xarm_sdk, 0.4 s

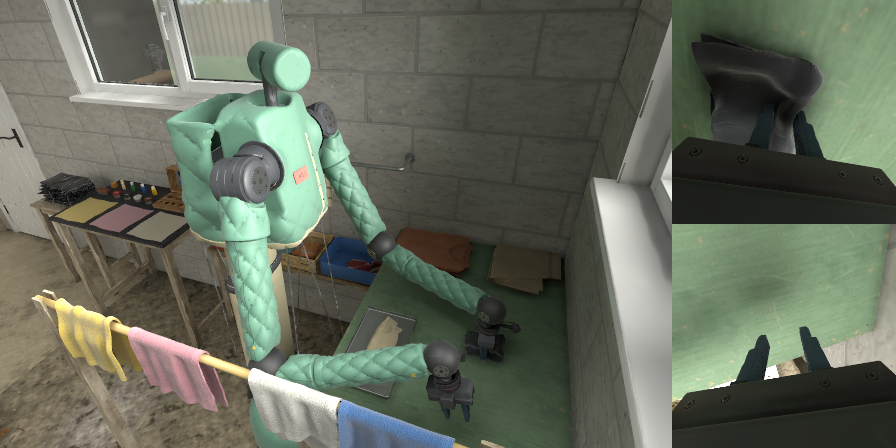R 724 -357 942, 27 0 -96, 96 1 27, 41. L 773 -2 815, 0 6 -100, 0 -100 -6, 26. Base. Camera 729 -1071 1974, -35 77 -53, 92 38 -6
right.set_servo_cartesian([723.7, -357.1, 941.6, 164.1, 0.0, 90.4])
right.set_gripper_position(313)
left.set_servo_cartesian([772.7, -2.2, 814.7, -176.5, 0.0, 0.1])
left.set_gripper_position(199)
base.move(0.0, 0.0, 0.0)

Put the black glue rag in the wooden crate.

right.set_servo_cartesian([723.7, -357.2, 941.6, 164.1, 0.0, 90.4])
left.set_servo_cartesian([773.0, -1.0, 814.1, -176.5, 0.0, 0.1])
left.set_gripper_position(95)
base.move(0.1, 0.0, 0.0)
